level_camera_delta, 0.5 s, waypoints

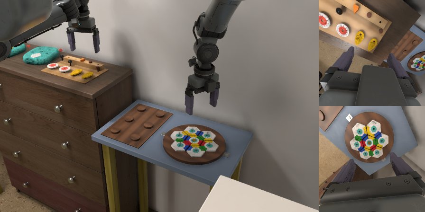R 145 576 963, 0 100 1, 85 0 52, 94. L -303 468 1244, 0 100 0, 98 0 -22, 94. Base. Camera 742, 0 51 86, 100 0 0

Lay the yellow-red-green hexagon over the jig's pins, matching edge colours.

done
